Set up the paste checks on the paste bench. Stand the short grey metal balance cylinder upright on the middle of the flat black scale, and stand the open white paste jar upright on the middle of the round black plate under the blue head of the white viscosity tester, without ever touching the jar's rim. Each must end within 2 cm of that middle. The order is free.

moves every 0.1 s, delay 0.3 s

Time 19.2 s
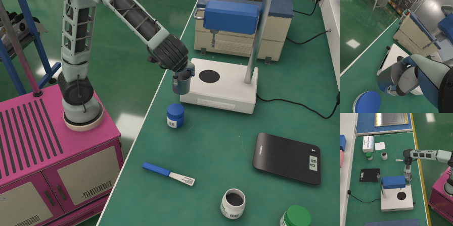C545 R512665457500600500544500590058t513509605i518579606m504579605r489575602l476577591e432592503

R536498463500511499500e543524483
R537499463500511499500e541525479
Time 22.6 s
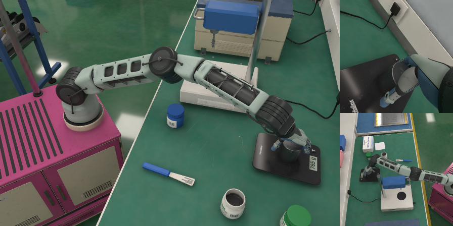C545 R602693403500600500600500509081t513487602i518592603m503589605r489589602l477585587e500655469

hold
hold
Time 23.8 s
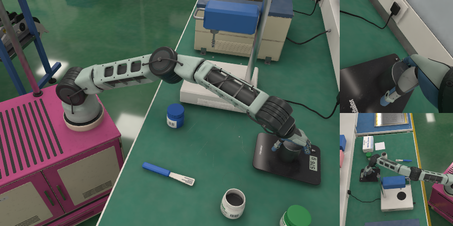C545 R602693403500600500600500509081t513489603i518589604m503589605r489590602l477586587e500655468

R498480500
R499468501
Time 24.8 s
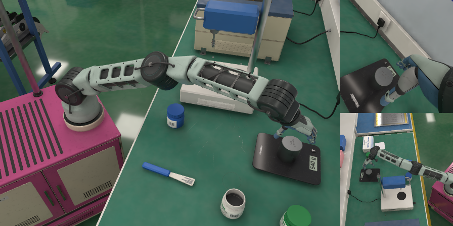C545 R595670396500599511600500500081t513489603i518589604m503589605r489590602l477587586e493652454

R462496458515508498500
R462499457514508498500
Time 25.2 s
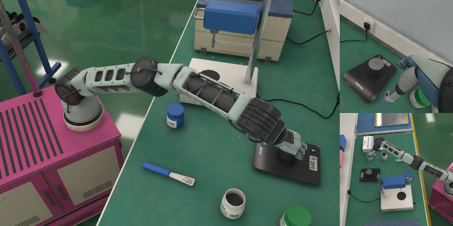C545 R580665381505594533599500485081t513489603i518589604m503589605r489590602l477587586e485649442

R462502458514509496500e480507471
R462504458514510496500
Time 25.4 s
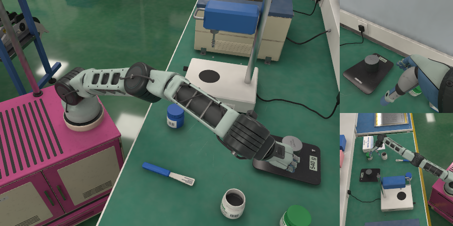C545 R572665372509590542598500479081t513489603i518589604m503589605r489590602l477587586e481650435

R462508459513510495500
R462513459514509494500
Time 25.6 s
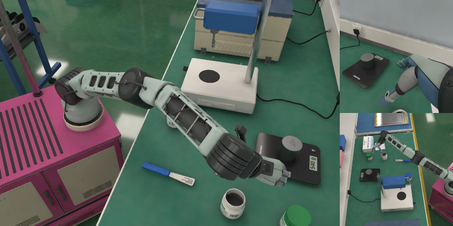C545 R564666363515585551596500473081t513489603i518589604m503589605r489590602l477587586e476651429

R464518463514509494500
R467528469515508493500
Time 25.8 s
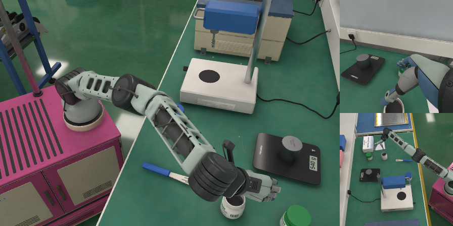C545 R556666354521579558594500466081t513489603i518589604m503589605r489590602l477587586e472652423

R475534480514506493500e495512489
R485537493511504494500e504510497
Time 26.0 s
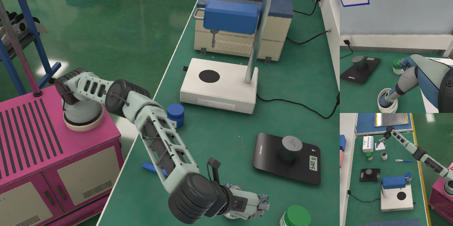C545 R549669345529571564591500459081t513489603i518589604m503589605r489590602l477587586e467654418

R495534505508502496500
R502522512504501498500
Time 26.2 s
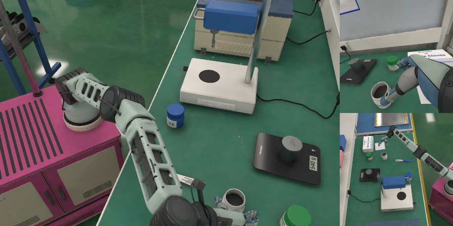C545 R540676338538560571588500453081t513489603i518589604m503589605r489590602l477587586e463657413

R504512513501500499500
R503504508
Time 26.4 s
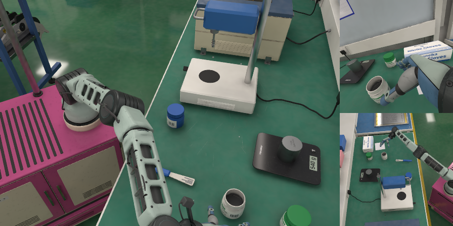C545 R538683336541554573587500451081t513489603i518589604m503589605r489590602l477587586e464658413

R501501503
hold
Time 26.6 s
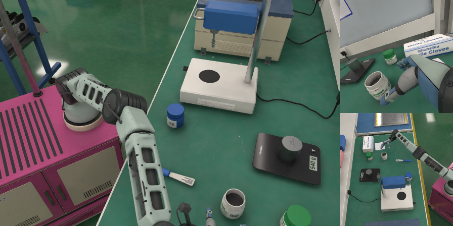C545 R539688339543550575587500450081t513489603i518589604m503589605r489590602l477587586e466657415

hold
hold
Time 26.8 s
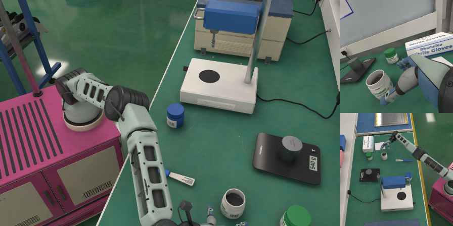C545 R540690341543550575587500450081t513489603i518589604m503589605r489590602l477587586e467656417

hold
hold
R499498501
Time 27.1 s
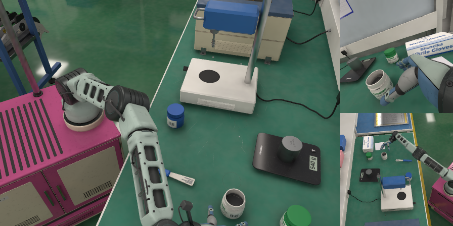C545 R540690341543550575587500450081t513489603i518589604m503589605r489590602l477587586e468656417

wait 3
R500500506
R502503512
R506506519
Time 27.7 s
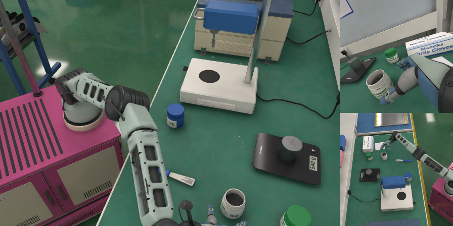C545 R540690341543550575587500450081t513489603i518589604m503589605r489590602l477587586e468656417

R509510523500500500500
R511512524
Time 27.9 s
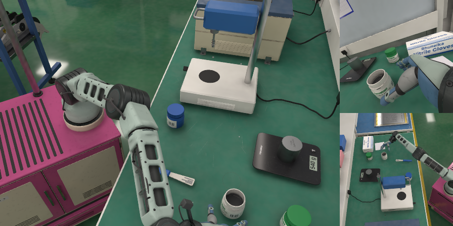C545 R540690343543550575587500450081t513489603i518589604m503589605r489590602l477587586e468655418

R511512522
R508509517
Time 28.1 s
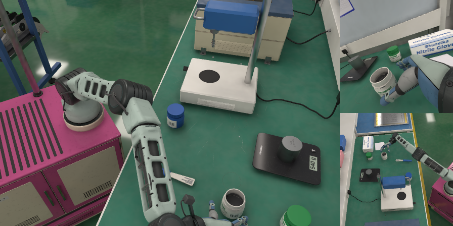C545 R542692347543550575587500450081t513489603i518589604m503589605r489590602l477587586e470653421

R504505511
R502502506e506502505
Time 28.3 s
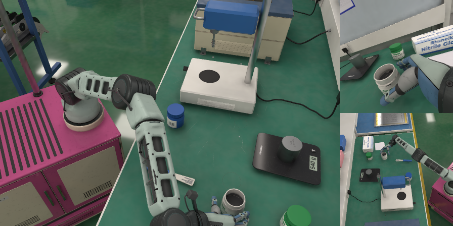C545 R545695352543550575587500450081t513489603i518589604m503589605r489590602l477587586e473651425

hold
hold
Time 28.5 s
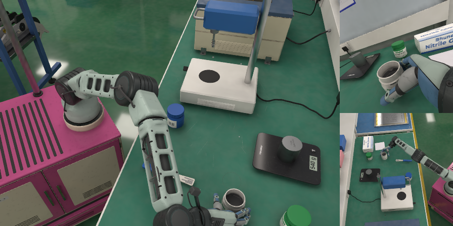C545 R547697355543550575587500450081t513489603i518589604m503589605r489590602l477587586e474650428

hold
Rt499509501i500496501m500496500r500496500l500496502
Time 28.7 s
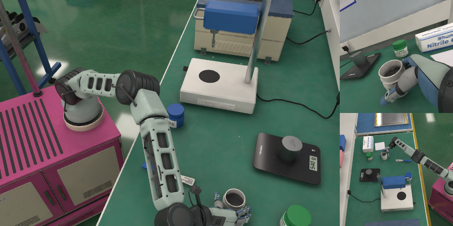C545 R547698356543550575587500450081t513489603i518589604m503589605r489590602l477587586e475650429

Ri500495501m500495500r500495500
Rt499508501i500494501m500495500l500495502
Rt500506500i500495500m500495500r500496500l500495502
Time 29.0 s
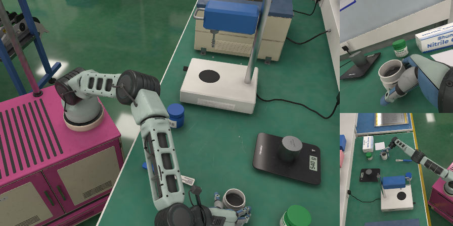C545 R547698356543550575587500450081t513489603i518589604m503589605r489590602l477586587e476650429

Rt500506500i500495500m500495500r500496500l500495502
Ri500496500m500495500r500496500l499495501
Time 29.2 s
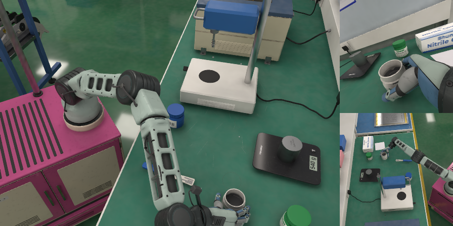C545 R547698356543550575587500450074t512498604i518584605m503585605r489585602l477580590e476650429

Rt500506500i500501500m500495500r500496500l499495500
Rt500506500m501500500r500496500
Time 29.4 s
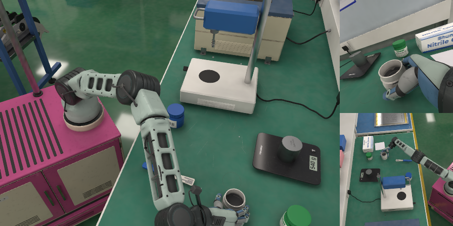C545 R547698356543550575587500450070t512500604i518581606m503583605r489584602l478577591e476650429

Ri500497500m500499500r500494500l500502499
Rt501517499i500490501m500495500l500506499
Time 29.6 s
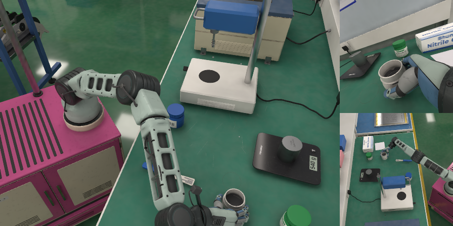C545 R547698356543550575587500450065t512503604i518580605m503581605r489581602l477573592e476650429

Rt502528497i500484501m500490500r500497500
Rt502532495i499484501m500489500r500496500
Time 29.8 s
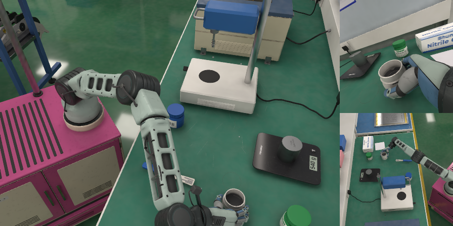C545 R547698356543550575587500450065t513504604i518581605m503581605r490579602l477570592e476650429

Rt502532494i499483500m500489499l500499500
Rr500495500
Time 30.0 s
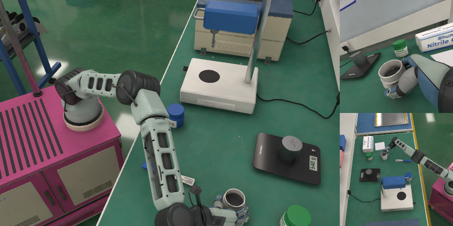C545 R547698356543550575587500450061t513506604i518578606m503580605r489578602l477576591e476650429

R499497500
R499492500r501495500
R499484500
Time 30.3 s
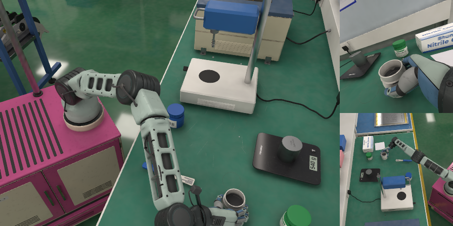C545 R547698356543550575587500450060t513506605i518578606m503580605r489578602l477576591e476650429

R499475500
R499471500
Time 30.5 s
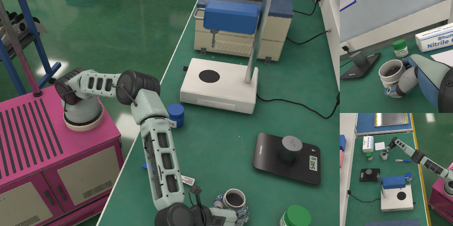C545 R547698356543550575587500450060t513507605i518578606m502580605r489578602l477575591e476650429

R498475500
R498482500
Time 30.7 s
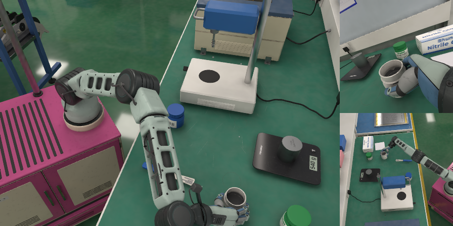C545 R547693356543550575587500450060t513507605i518578606m502580605r489578602l477575591e475648429

R499490500
hold
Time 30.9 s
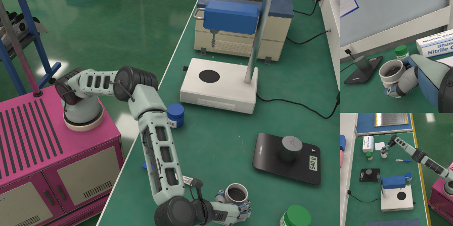C545 R547688356543550575587500450060t513507605i518578606m502580605r489578602l477575591e474647430

hold
hold
